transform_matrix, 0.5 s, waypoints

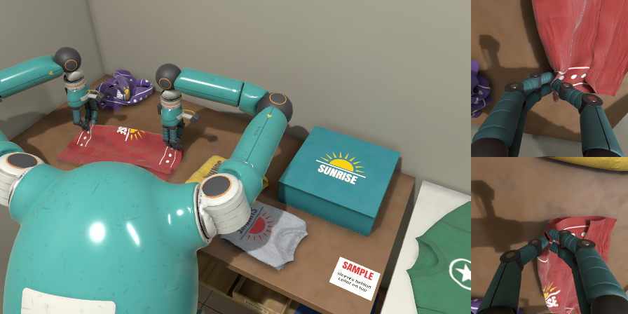R 461 -19 45, 0 1 -100, -98 18 0, 0, tips 0 -9 146, 12 4 146, -12 3 147. L 508 285 44, 2 -1 -100, -99 16 -3, 0, tips 0 11 145, 12 -3 146, -12 -2 146. Base. Camera -488 -357 897, 73 12 -68, 16 -99 0
right matrix: -0.181 -0.983 0.004 0.461 -0.983 0.181 0.012 -0.019 -0.013 -0.001 -1.000 0.045; gripper: 0.000; thumb: 0.000 -0.009 0.146; index: 0.012 0.004 0.146; middle: -0.012 0.003 0.147
left matrix: -0.157 -0.987 0.025 0.508 -0.987 0.157 -0.013 0.285 0.009 -0.027 -1.000 0.044; gripper: 0.000; thumb: 0.000 0.011 0.145; index: 0.012 -0.003 0.146; middle: -0.012 -0.002 0.146
base: 0.000 0.000 0.000

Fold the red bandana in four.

right matrix: -0.219 -0.973 0.070 0.437 -0.975 0.221 0.014 -0.020 -0.029 -0.065 -0.997 0.094; thumb: 0.000 0.006 0.139; index: 0.012 -0.006 0.142; middle: -0.012 -0.009 0.141
left matrix: -0.141 -0.990 0.007 0.497 -0.990 0.141 -0.008 0.284 0.006 -0.008 -1.000 0.092; thumb: 0.000 0.001 0.140; index: 0.012 0.005 0.142; middle: -0.012 0.007 0.142
